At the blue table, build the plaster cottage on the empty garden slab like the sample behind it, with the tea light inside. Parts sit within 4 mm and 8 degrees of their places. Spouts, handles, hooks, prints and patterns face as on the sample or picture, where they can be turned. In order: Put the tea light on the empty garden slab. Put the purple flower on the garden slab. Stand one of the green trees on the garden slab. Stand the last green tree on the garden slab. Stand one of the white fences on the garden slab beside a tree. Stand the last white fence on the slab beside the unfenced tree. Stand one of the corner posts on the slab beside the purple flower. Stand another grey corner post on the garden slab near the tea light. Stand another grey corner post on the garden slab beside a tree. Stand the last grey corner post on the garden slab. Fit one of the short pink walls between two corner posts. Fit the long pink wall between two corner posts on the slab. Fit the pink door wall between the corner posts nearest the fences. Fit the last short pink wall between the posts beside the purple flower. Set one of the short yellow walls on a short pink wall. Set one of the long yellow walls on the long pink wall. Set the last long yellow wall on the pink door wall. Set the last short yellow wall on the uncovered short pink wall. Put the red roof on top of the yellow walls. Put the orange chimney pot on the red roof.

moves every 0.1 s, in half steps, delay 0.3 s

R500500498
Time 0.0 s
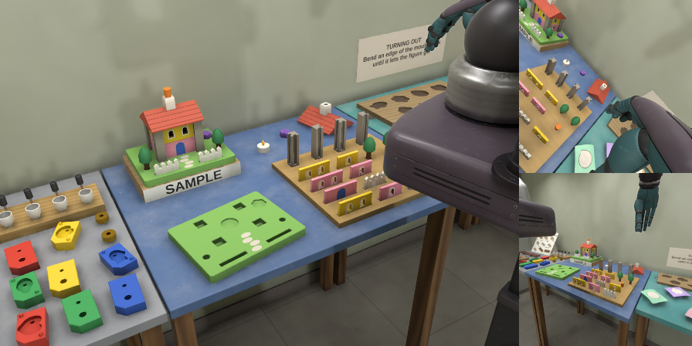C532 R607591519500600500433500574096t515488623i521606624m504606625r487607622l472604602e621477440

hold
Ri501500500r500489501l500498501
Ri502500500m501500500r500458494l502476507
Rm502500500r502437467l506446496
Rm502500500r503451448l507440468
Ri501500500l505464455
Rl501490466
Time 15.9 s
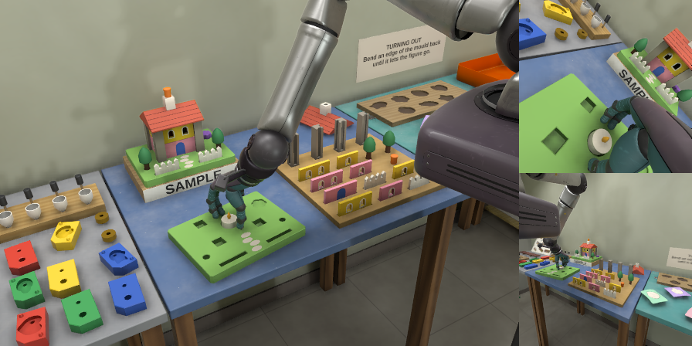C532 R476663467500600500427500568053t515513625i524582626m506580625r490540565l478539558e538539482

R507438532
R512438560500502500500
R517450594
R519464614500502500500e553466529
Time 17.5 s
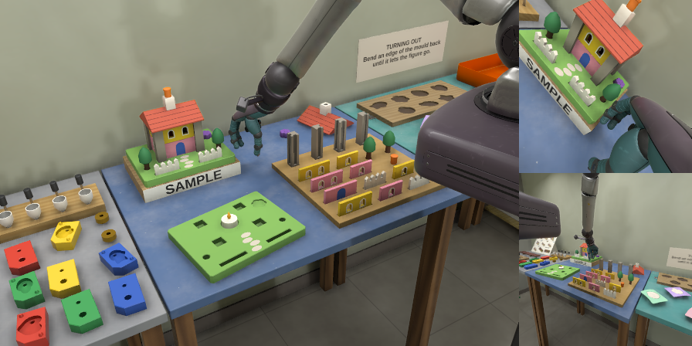C532 R487650527500600499429500571051t515514625i524580626m506581626r490540566l478539559e557526491

R555498622e470536493
R559500620502502500500e482546503
R563502616502502500500e490558512
R563510610502504500500
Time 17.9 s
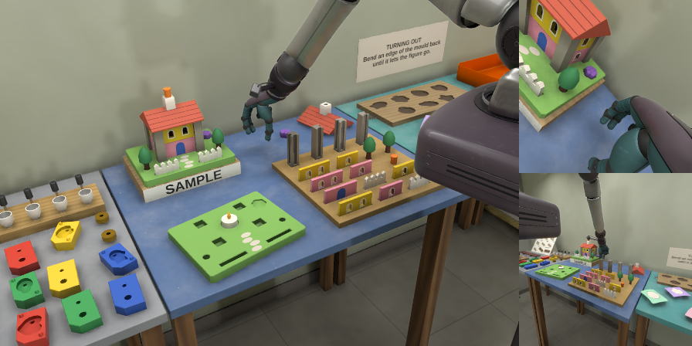C532 R495651548500600499431501572051t515514625i524580626m506581626r490540566l478539559e553528490

R561518604
R555528595
R546536577
R534544557500502502500
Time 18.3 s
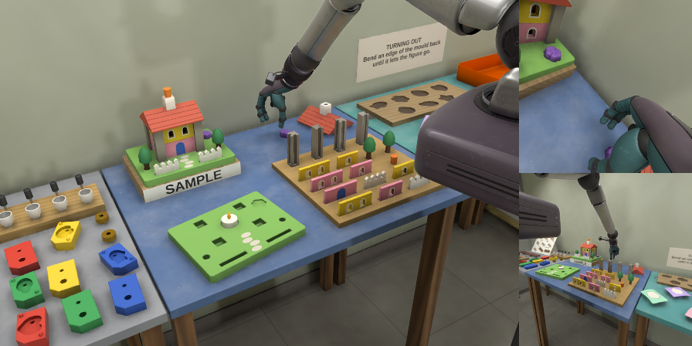C532 R505652568500600500432500573051t515514625i524580626m506581626r490540566l478539559e551537491

R521540533
R510532516
R506516504502500500500
hold
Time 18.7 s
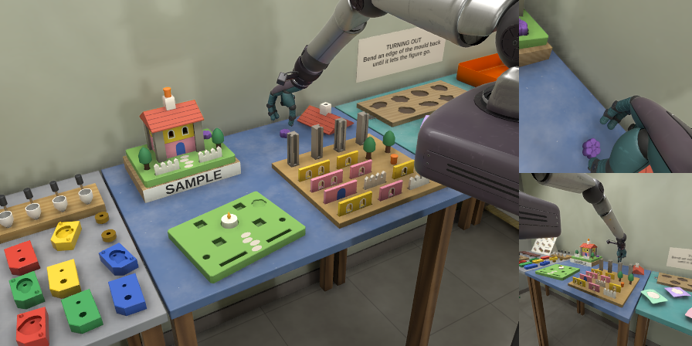C532 R512658580500600499432500574051t515514625i524580626m506581626r490540566l478539559e555551495

R502500498
hold
hold
hold
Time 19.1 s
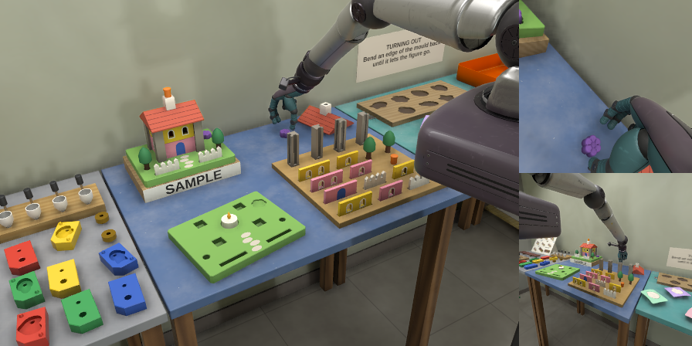C532 R513661582500600500432500574051t515514625i524580626m506581626r490540566l478539559e556557496

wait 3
R500504496500502500500
R500512496500504500500
R500524496500506500500
R502532496500506500500
R502532496
R502526496
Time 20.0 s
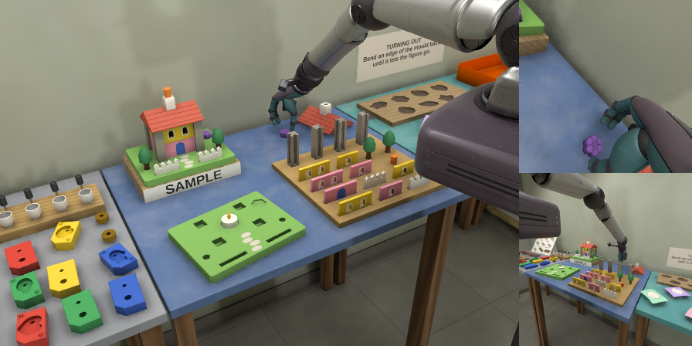C532 R513662581500600500433500574051t515514625i524580626m506581626r490540566l478539559e556558496

hold
R502506498
hold
hold
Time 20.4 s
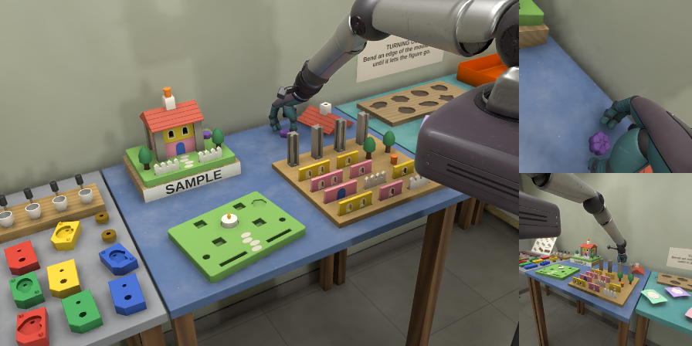C532 R513668581500600500435500576051t515514625i524580626m506581626r490540566l478539559e556563495

hold
Rt500505500i500495500m500494500
hold
Ri500495500m500494500
Rt500504500i500494500m500494500
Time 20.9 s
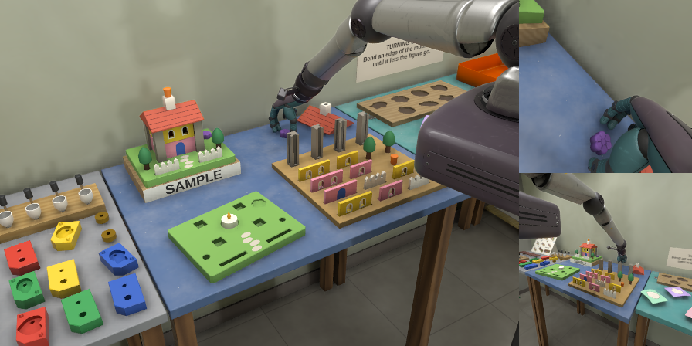C532 R513668581500600500435500576051t515514625i524580626m506581626r490540566l478539559e556564495

Rt499504500i500494500m500494500
Rt499504500i500494500m500494500
Rt500505500i500494500m500494500
Rt500505500i500494500m500494500
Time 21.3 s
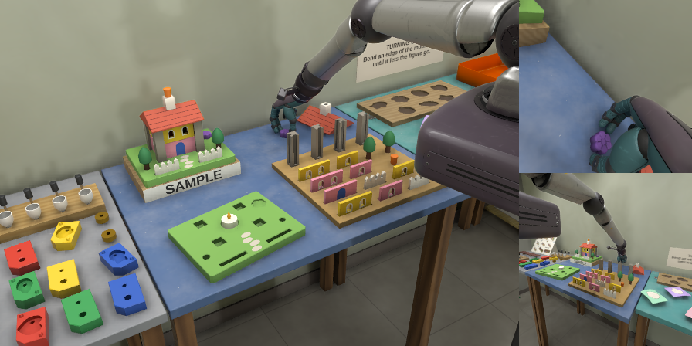C532 R513668581500600500435500576037t516520625i524572626m506572626r490540566l478539559e556564495

Rt500506500i500494500m500494500
Rt500502499i500498499m500498499
Rt500507498i499497499m500497498r500500499
Rt501510498i499497499m500496498r500500497l501500497
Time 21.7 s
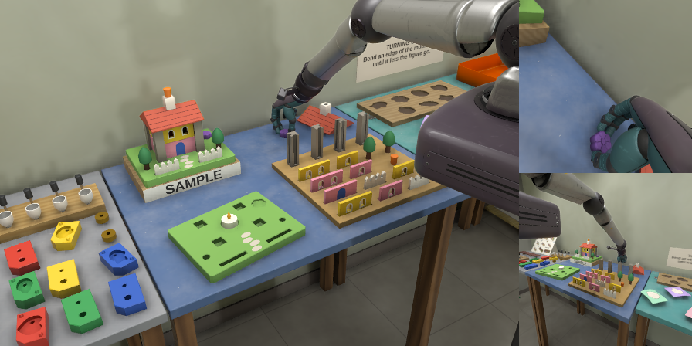C532 R513668581500600500435500576027t515524625i524565626m506565626r490540566l478539559e556564495

R502496498
R502488498r500500497
R500480496i499496499m500495498r500500497l501500497
R494466484500498500500
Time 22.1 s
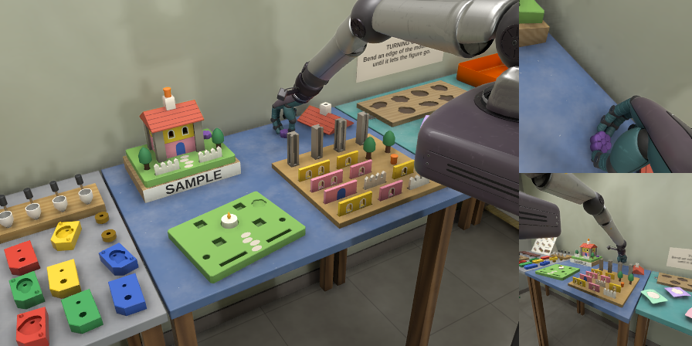C532 R513668581500600500435500576026t515524625i524565626m506565626r490540565l479539559e556564495

R485458466500496500500t500508498r500500497
R472454437500490500500i500496499l500501498
R459460409500486500500e484406490
R449470387500482500500r500501498
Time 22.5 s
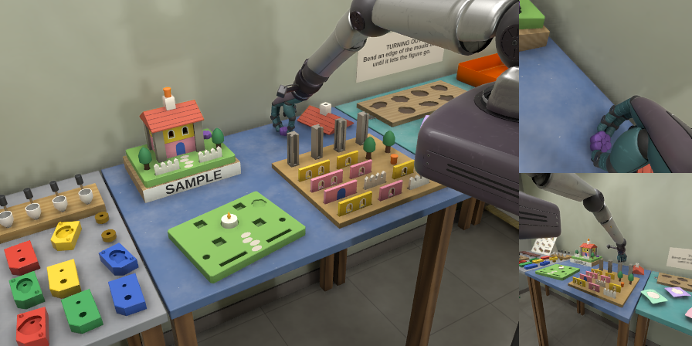C532 R512666581500600500435500576025t515525625i523565626m506565626r490540561l479539555e556561495

R444478376500480500500
R446484369500478500500r500501499l500501499
R452486365498478500500
R458488361498480500500r499501499
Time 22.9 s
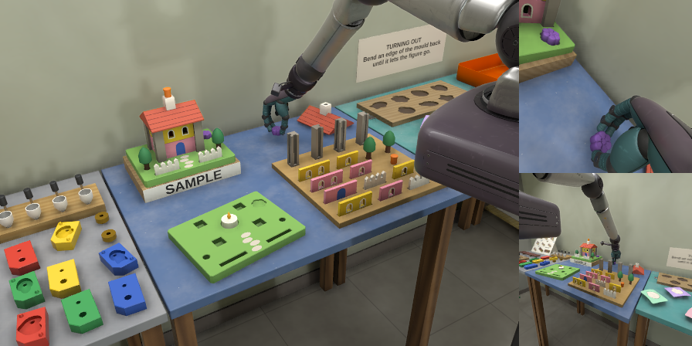C532 R506659569500600500430500571025t515524624i524565626m506565626r490540559l479540553e554545494

R466488359498480500500
R472486359500480500500
R476486359500480500500
R480486357500482500500
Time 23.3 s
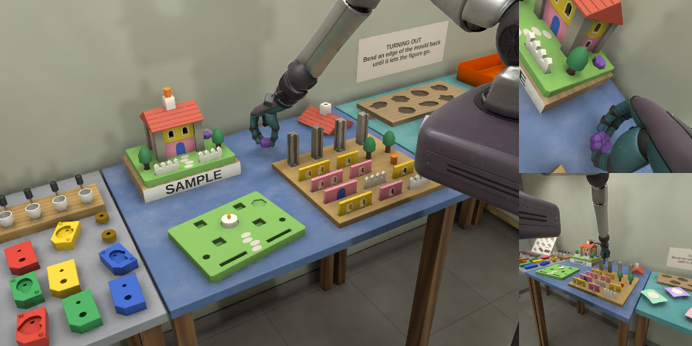C532 R497657544500600500421500562025t515524624i524565626m506565626r490542557l479541552e562536497

R486488356500484502500
R490490360500484502500e530520511
R494492362498484502500e522522509
R496498368498484500500e508522506
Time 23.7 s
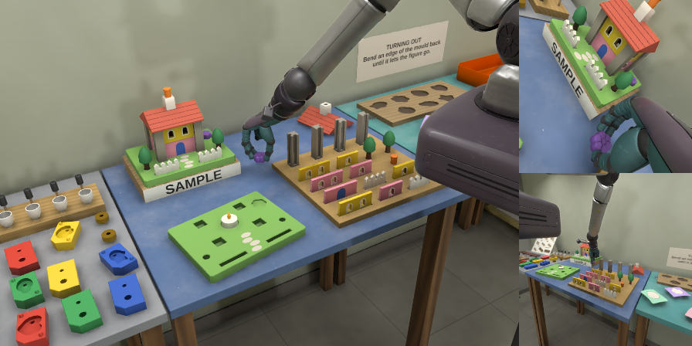C532 R494656524501600500416500554025t515524624i524565626m506565626r490542557l479541552e575536501

R497506376498486500500
R497516396500488500500
R498526418500492500500
R501530448500494500500
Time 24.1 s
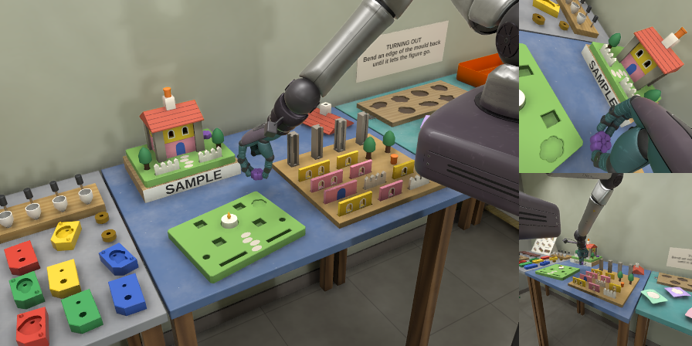C532 R492654501500600500411500546025t515524624i524565626m506565626r490542557l479541552e579540503

R501528474
R502518490
hold
hold
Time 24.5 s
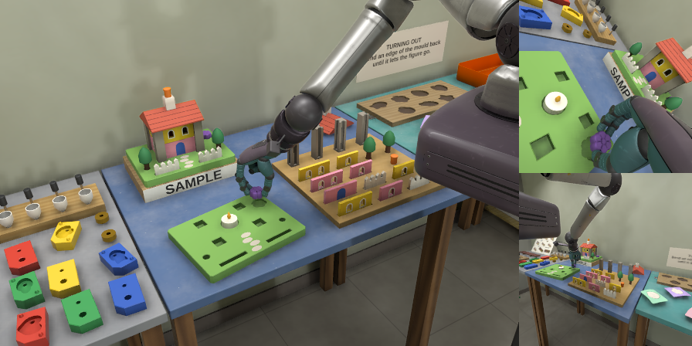C532 R491659486500600500409500541025t515524624i524565626m506565626r490542557l479541552e577546503

R502500500
hold
hold
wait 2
R502498500
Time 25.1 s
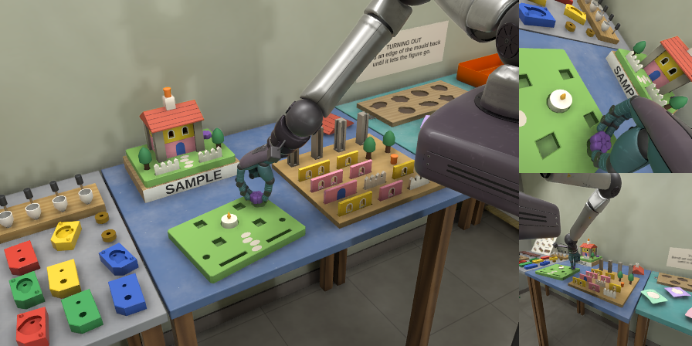C532 R491661485500600500409500540025t515524624i524565626m506565626r490542557l479541552e576548503

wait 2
R506500502500496500500
R508504502500492500500
R508506502
hold
R502504498
R502504498
R502506498
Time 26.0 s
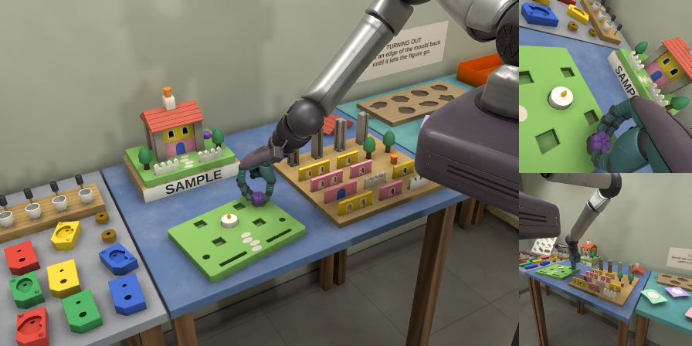C532 R492661485500600500408500538025t515524624i524565626m506565626r490542557l479541552e577548503

R502506500
R502506500
R502508498
hold
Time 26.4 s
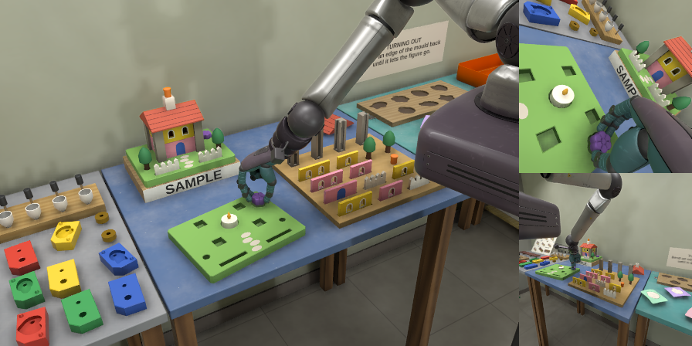C532 R492662485500600500407500537025t515524624i524565626m506565626r490542557l479541552e577549504

hold
hold
Rt500504499i500498499m500498499
Rt501500500i500499500m500499500
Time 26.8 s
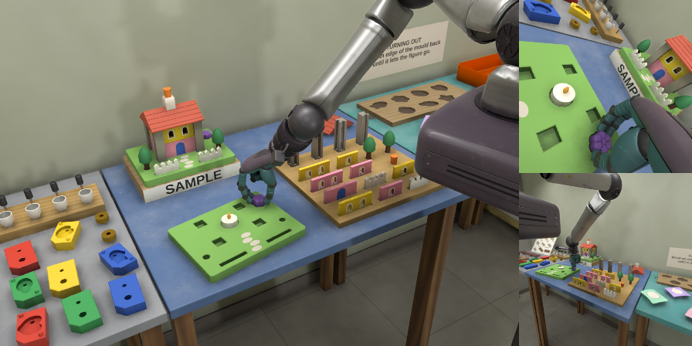C532 R492663486500600500407500537025t515524624i524564626m506565626r490542557l479541552e577550504

Rt500498500i500502500m500502500
Rt500496500i500505500m500505500
Rt500490500i500514500m500513500r500500502l500500502
Rt500488500i500516500m500516500l500500503
Rt500489500i499515500m500514500r500499506l500499503
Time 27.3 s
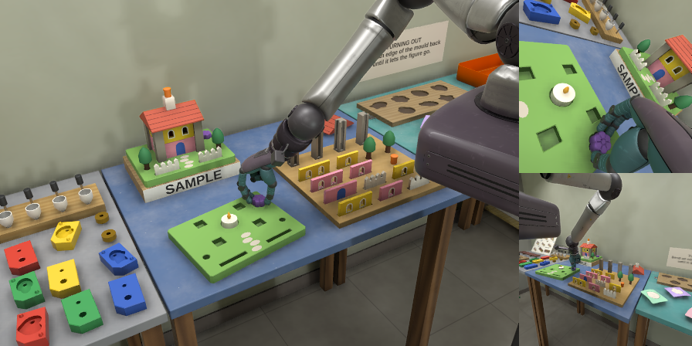C532 R492663486500600500407500537026t515523624i524565625m506565625r490542557l479541552e577550504

Rt500498499i499510499m500509499r500500504l501498504
Rt500503500i499505499r500501503
Rt500504500i500499500m500502500r500500502l501499503
Ri500500501m500503501r500499503l500500502
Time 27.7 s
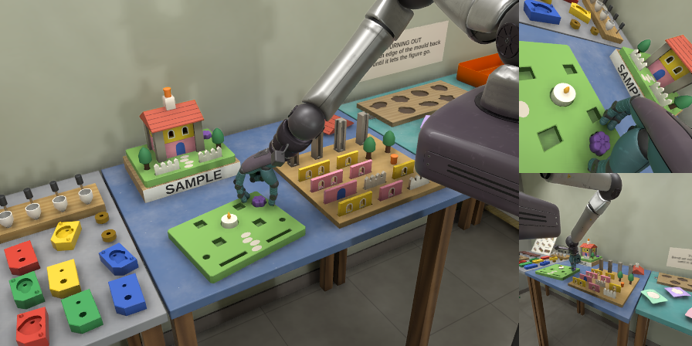C532 R492663485500600500407500537054t515511624i524581625m506580625r490541560l478541555e577550504

Rt500507500i500497501m500498501r500499501l500500501
Rt500508499i500496500m500496500r500500497l500501498
Rr500500497l501501497
R502496500t500505500i500496500m500495500r500500497
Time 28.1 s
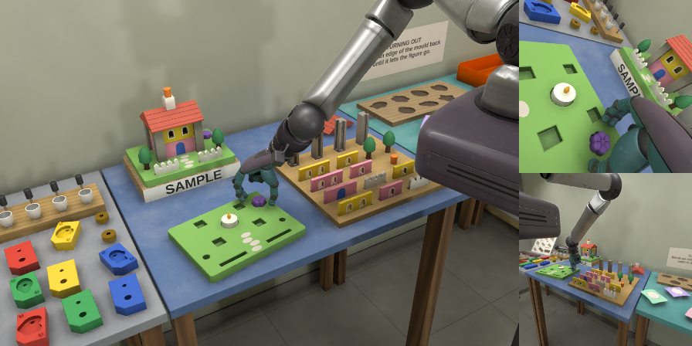C532 R492664485500600500407500537056t515513624i523584625m506585625r490541565l479539559e577550504

R502488500t500503500i500496500m500496500r500500497l501501498e508496502
R508474504500502500500t500494501i501497500m500498501r500500502l500500502e512482502
R516458510500504500500r500500502l500500503
R537450523500508500500
